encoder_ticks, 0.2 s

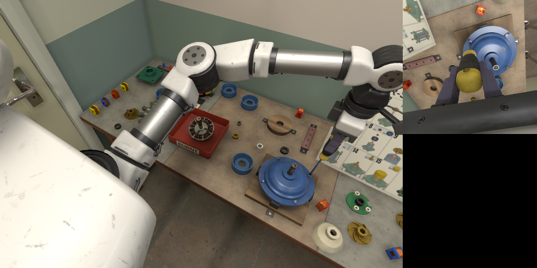R joints -1 112 87 77 69 98 15, 677 -367 1029, -1 1 -100, -100 6 1, 30. Torso joints 575. Base. Camera 199 -266 1499, 54 34 -77, 53 -85 -1
2033,3325,3037,2930,2828,3163,2219,30,575,0,0,2048

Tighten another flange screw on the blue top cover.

2030,3348,3062,2936,2801,3143,1882,20,575,0,0,2048
